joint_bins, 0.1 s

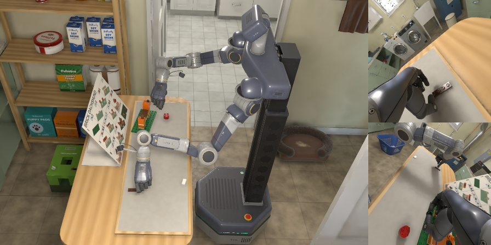R joints 26 63 -65 88 77 -79 -27, 483 -7 980, 0 0 -100, 21 98 0, 4, tips 18 33 106, 18 59 108, 6 44 68, -10 41 61, -21 40 55. L joints 35 51 -36 62 -10 -101 81, 556 467 896, 0 0 -100, 4 -100 0, 13, tips 17 -27 106, 17 -67 107, 6 -44 74, -10 -40 66, -21 -39 60. Torso joints 593. Base. Camera 398 1503 2253, -2 -74 -67, -100 -1 4

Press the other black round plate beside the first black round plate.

125 134 133 110 134 125 113 2 128 128 128 128 128 128 128 128 128 128 128 128 128 128 128 128 128 128 128 128 128 128 35 128 128 128 128 128 128 128 128 128 128 128 128 128 128 128 128 128 128 128
